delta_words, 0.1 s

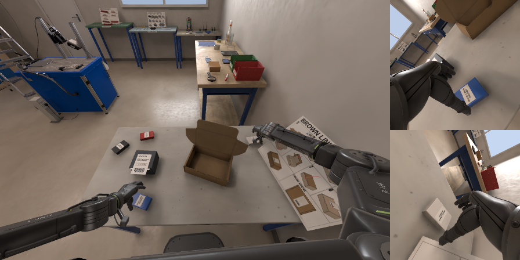R 385 618 510, 33 94 8, -17 -3 98, 79, tips 13 -7 104, 18 85 105, 3 85 105, -11 85 103, -23 83 88. L -254 622 168, 0 100 0, -29 0 -96, 79, tips 12 6 104, 18 -85 105, 3 -85 106, -11 -86 102, -24 -85 88. Base. Camera 700, 0 74 68, 100 0 0

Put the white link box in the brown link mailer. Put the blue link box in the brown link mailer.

R left 1 down 7 away 26 tipnear 1 tipright 1 open 1t500501500i500500500m500500500r500500500l500502500 L right 0 close 1t500500500i500501500m500501500r500501500l500500500 B500500500
